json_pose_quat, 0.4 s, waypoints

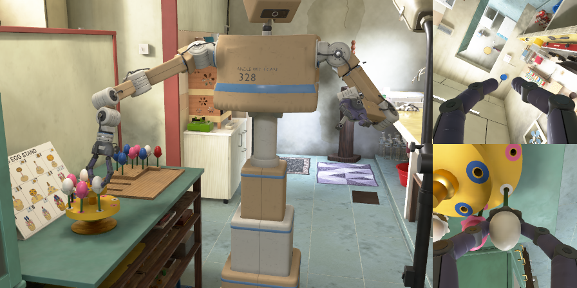R 480 -538 202, 29 -9 -95, 27 96 -1, 33, tips 0 -25 146, 0 25 146. L 517 327 467, 99 4 -14, -10 85 -52, 16, tips 0 16 146, 0 -16 147. Base. Camera 1847 226 691, -95 -23 -23, -23 97 -1
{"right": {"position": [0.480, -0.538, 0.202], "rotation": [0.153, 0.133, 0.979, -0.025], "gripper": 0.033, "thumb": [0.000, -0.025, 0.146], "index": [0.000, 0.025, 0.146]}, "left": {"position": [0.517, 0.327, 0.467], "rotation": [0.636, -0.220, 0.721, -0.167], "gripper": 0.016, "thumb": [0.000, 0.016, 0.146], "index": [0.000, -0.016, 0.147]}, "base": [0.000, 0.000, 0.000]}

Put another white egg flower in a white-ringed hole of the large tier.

{"right": {"position": [0.480, -0.539, 0.187], "rotation": [0.154, 0.133, 0.979, -0.025], "gripper": 0.019, "thumb": [0.000, -0.020, 0.145], "index": [0.000, 0.017, 0.144]}, "left": {"rotation": [0.638, -0.219, 0.719, -0.166], "thumb": [0.000, 0.017, 0.146]}, "base": [0.001, 0.000, 0.001]}
